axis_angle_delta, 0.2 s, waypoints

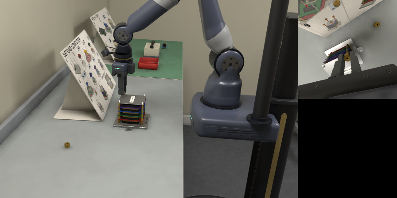R 448 58 110, 0 0 -100, -19 -98 0, 17. Base. Camera 263 1322 605, 6 -92 -38, -100 -8 4

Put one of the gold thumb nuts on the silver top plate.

position: 0.0 0.0 0.0; rotation: 0.00 0.00 -1.00 27.9; gripper: 0.7
base: 0.0 0.0 0.0
